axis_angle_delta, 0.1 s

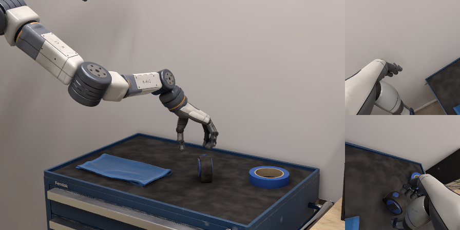R 449 -468 101, 1 1 -100, 83 -56 0, 56, tips 15 11 124, 21 82 125, 4 83 125, -12 83 122, -28 85 109. L 488 -96 504, 0 0 -100, -100 0 0, 96, tips 15 12 123, 21 -106 124, 4 -106 125, -13 -107 122, -28 -104 102. Camera -861 -1299 611, 79 55 -26, 57 -82 -1

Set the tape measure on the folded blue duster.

right position: 0.8 -1.1 -0.3; rotation: -0.07 0.04 -1.00 9.6; gripper: 5.7; thumb: 0.0 0.0 0.0; index: 0.0 0.0 0.0; middle: 0.0 0.0 0.0; ring: 0.0 -0.1 0.0; little: 0.0 0.0 0.0
left position: 0.0 0.0 0.0
